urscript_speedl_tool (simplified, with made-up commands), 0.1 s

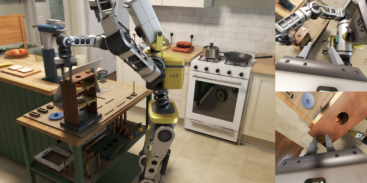R -385 476 1321, -1 100 0, 89 1 45, 26. L -150 148 1258, 7 82 57, 99 0 -13, 60. Base. Camera 804, 0 38 92, 100 -1 0

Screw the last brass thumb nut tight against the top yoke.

right: speedl(in_tool([0.000, 0.000, 0.000, 0.00, 0.00, 0.20]), a=5)
right: rq_move(219)
left: speedl(in_tool([0.000, 0.000, 0.000, 0.00, 0.00, 0.00]), a=5)
left: rq_move(117)
set_base([0.000, 0.000, 0.00])
